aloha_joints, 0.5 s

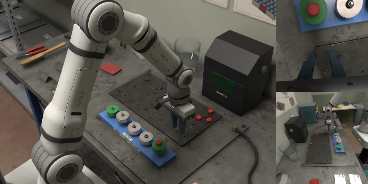R joints 11 21 123 0 37 1, 480 -80 993, 0 0 -100, 20 98 0, 30. Torso joints 559. Base. Camera -208 -612 1823, 55 57 -61, 69 -72 -5
[0.187, 0.361, 2.141, -0.003, 0.642, 0.014, 0.27, 0.559, 0.000, 0.000, 0.000]

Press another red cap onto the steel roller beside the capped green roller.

[0.173, 0.603, 1.755, 0.002, 0.780, 0.149, 0.27, 0.559, 0.000, 0.000, 0.000]
